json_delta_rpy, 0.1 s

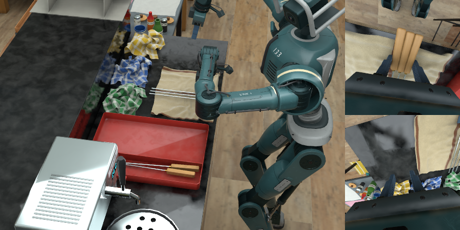R 448 -224 155, 18 0 -98, 0 100 0, 39. L 372 27 20, 2 0 -100, 1 100 0, 53. Base. Camera 290 1627 1359, 10 -74 -67, -99 -14 1

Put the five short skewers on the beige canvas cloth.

{"left": {"position": {"x": -0.3, "y": -0.3, "z": -0.5}, "rotation": {"roll": 0.0, "pitch": 0.3, "yaw": 0.0}, "grip": 0.43}}
